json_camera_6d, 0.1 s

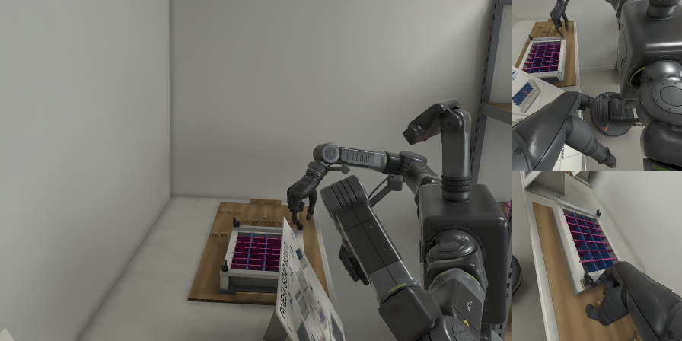R 150 151 1661, -4 97 25, -78 13 -62, 25, tips 15 21 124, 14 79 126, 6 44 75, -10 40 67, -22 39 60. L 259 214 1027, 52 86 2, 11 -4 -99, 96, tips 15 12 123, 21 -106 124, 4 -106 125, -13 -107 122, -28 -104 102. Base. Camera 659, 4 -97 -25
{"right": {"position": [0.150, 0.151, 1.661], "rotation": [0.630, 0.219, -0.745, -0.776, 0.129, -0.618], "gripper": 0.025, "thumb": [0.015, 0.021, 0.124], "index": [0.014, 0.079, 0.126], "middle": [0.006, 0.044, 0.075], "ring": [-0.010, 0.040, 0.067], "little": [-0.022, 0.039, 0.060]}, "left": {"position": [0.259, 0.214, 1.027], "rotation": [0.848, -0.516, 0.120, 0.115, -0.042, -0.993], "gripper": 0.096, "thumb": [0.015, 0.012, 0.123], "index": [0.021, -0.106, 0.124], "middle": [0.004, -0.106, 0.125], "ring": [-0.013, -0.107, 0.122], "little": [-0.028, -0.104, 0.102]}, "base": [0.000, 0.000, 0.000]}

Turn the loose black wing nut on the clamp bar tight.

{"right": {"position": [0.167, 0.153, 1.660], "rotation": [0.630, 0.219, -0.745, -0.776, 0.129, -0.617], "gripper": 0.022, "thumb": [0.015, 0.021, 0.124], "index": [0.014, 0.073, 0.126], "middle": [0.006, 0.044, 0.075], "ring": [-0.010, 0.039, 0.066], "little": [-0.021, 0.039, 0.060]}, "left": {"position": [0.259, 0.214, 1.027], "rotation": [0.849, -0.515, 0.120, 0.115, -0.042, -0.993], "gripper": 0.096, "thumb": [0.015, 0.012, 0.123], "index": [0.021, -0.106, 0.124], "middle": [0.004, -0.106, 0.125], "ring": [-0.013, -0.107, 0.122], "little": [-0.028, -0.104, 0.102]}, "base": [0.000, 0.000, -0.001]}
